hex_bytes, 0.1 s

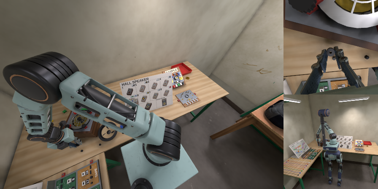R -429 693 126, -1 100 0, 85 0 53, 23. Base. Head -24 52. Camera 1548, 0 79 61, 100 0 0

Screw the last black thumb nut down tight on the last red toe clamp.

8007FF7F3800800800E82800800800800800
